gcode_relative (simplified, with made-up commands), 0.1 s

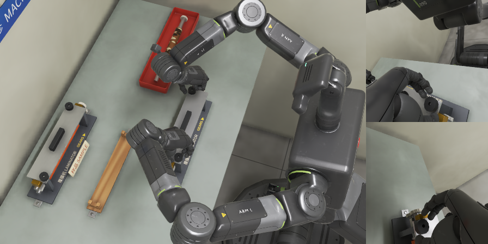R 488 -129 124, 0 0 -100, -66 -75 0, 35, tips 15 21 124, 24 72 125, 6 72 125, -10 41 63, -22 39 58. L 444 135 124, 0 1 -100, 66 75 0, 35, tips 14 -21 125, 24 -72 125, 6 -72 126, -10 -41 63, -21 -39 58. Base. Camera 219 784 1456, 16 -49 -85, -95 -33 1

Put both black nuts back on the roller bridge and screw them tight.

T1 G91 G1 X-0.4 Y0.1 Z-0.3 A-0.3 B-0.1 C11.8 S35.7
T2 G91 G1 X-0.5 Y0.5 Z-0.2 A0.4 B0.0 C11.8 S35.7
T2 M100 (ring) 0.0 0.0 1.7
